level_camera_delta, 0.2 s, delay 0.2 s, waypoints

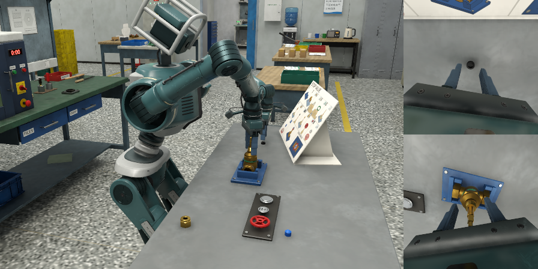R 182 510 1321, 0 100 0, -17 0 98, 61. L 284 573 1650, -1 100 0, -28 0 -96, 42. Base. Camera 1434, 0 32 95, 100 1 0

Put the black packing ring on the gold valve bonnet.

R500504500501392501500 B500500500
